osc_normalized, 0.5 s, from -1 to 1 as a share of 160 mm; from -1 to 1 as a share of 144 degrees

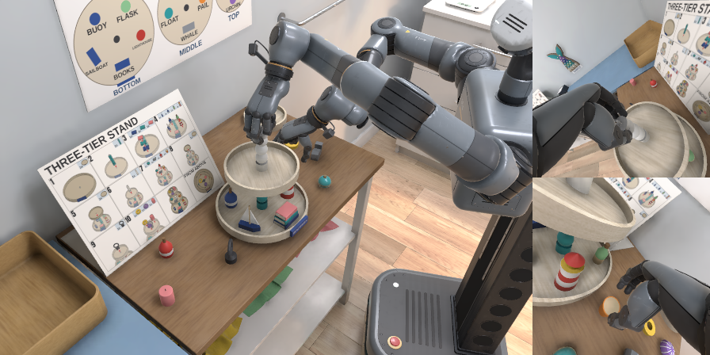R 545 -39 71, 0 -1 -100, 100 0 0, 49, tips 17 14 124, 26 79 125, 6 80 124, -13 40 67. L 602 123 269, 0 0 -100, -27 -96 0, 24, tips 17 -25 123, 25 -65 124, 6 -66 125, -13 -40 66. Base. Camera 393 1018 970, 16 -72 -68, -98 -21 0

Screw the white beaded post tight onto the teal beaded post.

[0.000, 0.000, 0.000, 0.000, 0.000, 0.000, -0.01, 0.000, 0.000, 0.000, 0.000, 0.000, 0.000, 0.000, 0.000, 0.000, 0.000, 0.000, 0.000, -0.003, -0.009, 0.002, -0.002, -0.001, -0.391, 0.85, 0.005, -0.059, -0.019, -0.007, 0.036, -0.011, 0.000, 0.029, -0.011, 0.000, 0.001, -0.030, 0.000, 0.000, 0.000]
